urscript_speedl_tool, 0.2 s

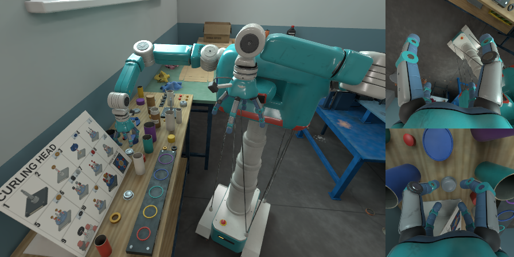R -299 593 743, 1 100 0, 56 0 -83, 55, tips 0 -34 123, 34 0 123, 0 34 123, -34 0 123. L 139 307 505, 0 100 0, -89 0 46, 126, tips 0 73 123, 73 0 123, 0 -73 123, -73 0 123. Base. Camera 663, 1 57 82, 100 -2 0

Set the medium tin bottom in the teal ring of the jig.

speedl(in_tool([-0.001, 0.003, 0.058, 0.00, 0.00, 0.00]), a=5) # right
rq_move(143) # right
set_thumb([0.000, 0.000, 0.000]) # right
set_index([0.000, 0.000, 0.000]) # right
set_middle([0.000, 0.000, 0.000]) # right
set_ring([0.000, 0.000, 0.000]) # right
speedl(in_tool([0.000, 0.000, 0.000, 0.00, 0.00, 0.00]), a=5) # left
rq_move(0) # left
set_thumb([0.000, 0.000, 0.000]) # left
set_index([0.000, 0.000, 0.000]) # left
set_middle([0.000, 0.000, 0.000]) # left
set_ring([0.000, 0.000, 0.000]) # left
set_base([0.000, 0.000, 0.00])
